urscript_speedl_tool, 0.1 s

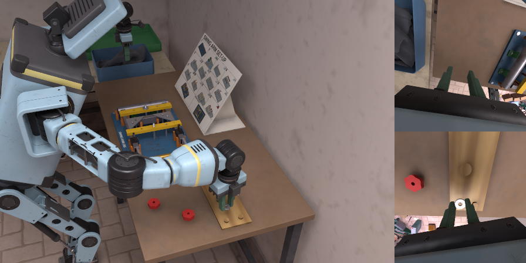R 111 975 922, 1 100 0, 82 -1 57, 23. L -309 854 1726, -1 100 0, 33 0 -94, 36. Base. Camera 1036, 1 60 80, 100 -2 0

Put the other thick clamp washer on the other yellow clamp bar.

speedl(in_tool([0.153, 0.013, -0.207, 0.02, 0.01, -0.40]), a=5) # right
rq_move(255) # right
speedl(in_tool([0.000, 0.000, 0.000, 0.00, 0.00, 0.00]), a=5) # left
rq_move(172) # left
set_base([0.000, 0.000, 0.00])
